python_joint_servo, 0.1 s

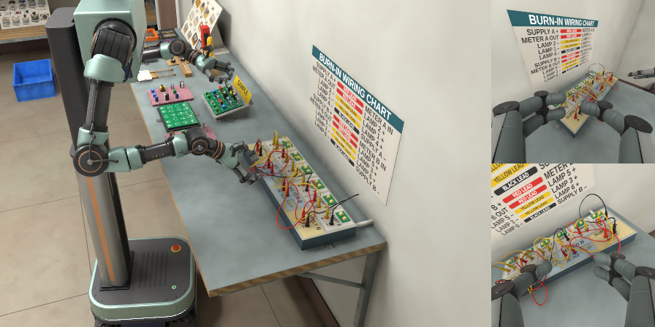R joints -22 25 121 20 -43 115, 485 -282 207, 79 14 -59, -5 -95 -30, 59, tips 0 -39 138, 12 37 140, -12 37 140. L joints -33 19 139 47 -39 58, 420 145 324, 78 -54 -32, -57 -82 0, 18, tips 0 18 129, 12 -17 130, -12 -17 130. Torso joints 870. Base. Camera 349 -1610 1197, 6 81 -59, 100 -8 0
right.servo_j([-0.391, 0.434, 2.116, 0.349, -0.746, 2.016])
right.gripper.move(0.059)
right.move_thumb(0.000, -0.039, 0.138)
right.move_index(0.012, 0.037, 0.140)
right.move_middle(-0.012, 0.037, 0.140)
left.servo_j([-0.568, 0.336, 2.431, 0.827, -0.675, 1.016])
left.gripper.move(0.018)
left.move_thumb(0.000, 0.018, 0.129)
left.move_index(0.012, -0.017, 0.130)
left.move_middle(-0.012, -0.017, 0.130)
torso.move(0.870)
base.move(0.000, 0.000, 0.000)

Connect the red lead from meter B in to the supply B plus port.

right.servo_j([-0.487, 0.428, 2.280, 0.330, -0.822, 1.827])
right.gripper.move(0.065)
right.move_thumb(0.000, -0.042, 0.141)
right.move_index(0.012, 0.041, 0.142)
right.move_middle(-0.012, 0.041, 0.143)
left.servo_j([-0.568, 0.335, 2.431, 0.826, -0.677, 1.017])
